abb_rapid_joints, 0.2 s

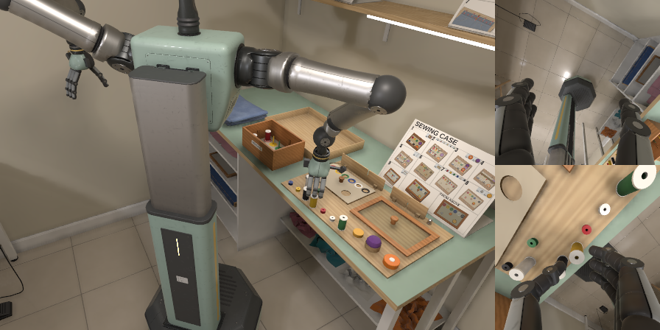R joints 78 112 -128 134 -48 -28 -81, 153 -433 94, 0 0 -100, -100 -2 0, 37, tips 0 -28 145, 23 26 147, 0 26 147, -23 26 147. L joints 43 138 -52 135 -66 24 -101, 197 526 370, 1 0 -100, 90 -43 1, 126, tips 0 76 145, 23 -74 147, 0 -74 147, -23 -74 147. Torso joints 857. Base. Camera -934 -436 917, 80 20 -56, 26 -97 2
T_ROB_R: MoveAbsJ [78.5,111.6,-127.9,134.4,-48.1,-27.9,-81.0], vmax, fine, tool0;
T_ROB_R: g_MoveTo 36.7;
T_ROB_R: Set_thumb [0.0,-28.0,144.9];
T_ROB_R: Set_index [23.0,26.2,146.7];
T_ROB_R: Set_middle [0.0,26.4,146.8];
T_ROB_R: Set_ring [-23.0,26.2,146.7];
T_ROB_L: MoveAbsJ [43.0,138.0,-51.8,135.4,-66.4,24.1,-101.3], vmax, fine, tool0;
T_ROB_L: g_MoveTo 126.1;
T_ROB_L: Set_thumb [0.0,75.7,144.9];
T_ROB_L: Set_index [23.0,-74.1,146.5];
T_ROB_L: Set_middle [0.0,-74.1,146.5];
T_ROB_L: Set_ring [-23.0,-74.1,146.5];
Set_torso [857.2];
Set_base [0.0,0.0,0.0];

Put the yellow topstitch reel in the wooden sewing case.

T_ROB_R: MoveAbsJ [73.9,107.3,-129.1,131.8,-40.9,-28.4,-81.9], vmax, fine, tool0;
T_ROB_R: g_MoveTo 36.6;
T_ROB_R: Set_thumb [0.0,-27.6,144.5];
T_ROB_R: Set_index [23.0,26.4,147.0];
T_ROB_R: Set_middle [0.0,26.5,146.8];
T_ROB_R: Set_ring [-23.0,26.4,147.0];
T_ROB_L: MoveAbsJ [43.0,137.9,-51.9,135.4,-66.3,24.0,-101.3], vmax, fine, tool0;
Set_torso [858.2];
Set_base [-0.1,0.0,0.0];
